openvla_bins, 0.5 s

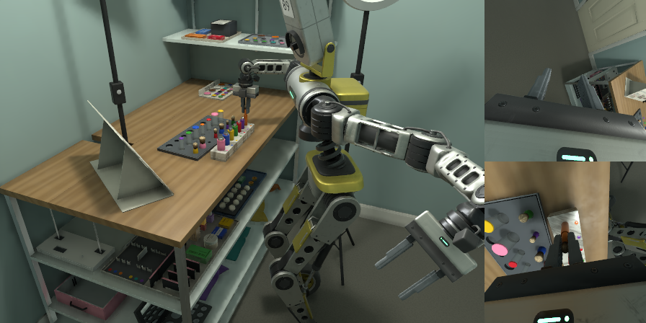R 16 -239 1837, 0 87 49, 92 19 -34, 11. L 266 205 689, -71 66 26, -50 -73 47, 50. Base. Camera 1606, 0 -87 -49

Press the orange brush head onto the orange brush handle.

128 132 130 128 128 128 54 128 128 128 128 128 128 117 128 128 128
